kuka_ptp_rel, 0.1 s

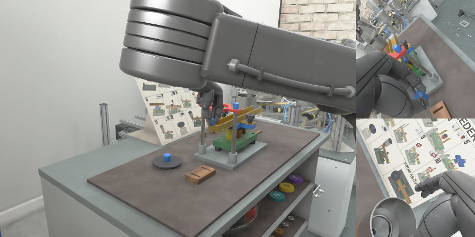R joints 90 57 -82 56 106 -65 -35, 632 -424 171, 0 0 -100, 86 51 0, 81, tips 13 -11 103, 20 89 104, 5 89 105, -8 34 56, -18 33 50. L joints 116 58 -113 117 127 -50 -41, 425 123 188, -1 -6 -100, -7 100 -5, 5, tips 14 -30 104, 19 -49 105, 4 -47 105, -8 -34 50, -18 -33 45. Torso joints 717. Base. Camera 29 688 397, 64 -71 -29, -75 -67 0

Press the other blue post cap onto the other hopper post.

L: PTP_REL {A1 0.10, A2 -3.83, A3 0.92, A4 -4.12, A5 1.16, A6 -0.56, A7 0.93}
L: GRIP(0.0)
